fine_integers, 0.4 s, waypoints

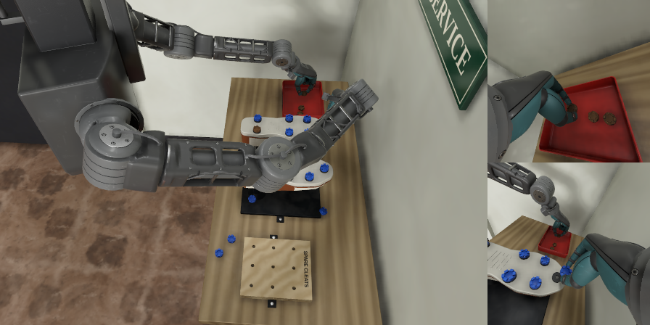R 644 23 214, -21 11 -97, 47 88 0, 10, tips 15 29 124, 15 63 125, 7 45 63, -10 43 55. L 688 301 71, 0 0 -100, -100 -9 0, 10, tips 17 -29 124, 15 -63 125, 6 -45 63, -10 -43 55. Base. Camera 153 -757 1107, 16 60 -79, 96 -27 -1
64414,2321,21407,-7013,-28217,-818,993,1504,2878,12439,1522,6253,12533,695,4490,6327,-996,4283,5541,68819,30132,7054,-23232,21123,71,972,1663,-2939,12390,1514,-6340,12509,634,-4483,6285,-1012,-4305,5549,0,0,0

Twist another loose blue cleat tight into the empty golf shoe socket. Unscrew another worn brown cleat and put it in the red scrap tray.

64898,2531,21080,-6783,-28359,-786,0,1701,4961,11776,1855,4175,11826,693,4492,6318,-992,4203,5620,68866,30323,6454,-23174,21240,119,0,1804,-4955,11690,1855,-4294,11762,628,-4465,6313,-1010,-4271,5536,-10,8,-1
